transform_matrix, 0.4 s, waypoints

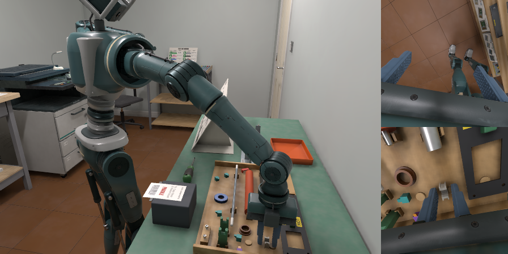R 107 -772 26, 0 0 -100, 61 -79 0, 24. L 367 327 269, 0 0 -100, 0 -100 0, 110. Base. Camera -370 -1065 532, 58 74 -35, 78 -62 -1
right matrix: 0.791 0.612 0.001 0.107 0.612 -0.791 0.003 -0.772 0.002 -0.002 -1.000 0.026; gripper: 0.024
left matrix: 1.000 0.001 0.003 0.367 0.001 -1.000 -0.002 0.327 0.003 0.002 -1.000 0.269; gripper: 0.110
base: 0.000 0.000 0.000

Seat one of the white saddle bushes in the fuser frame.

right matrix: 0.791 0.612 0.001 0.108 0.612 -0.791 0.003 -0.771 0.003 -0.002 -1.000 0.026; gripper: 0.000
left matrix: 1.000 0.001 0.002 0.367 0.001 -1.000 -0.002 0.327 0.002 0.002 -1.000 0.268
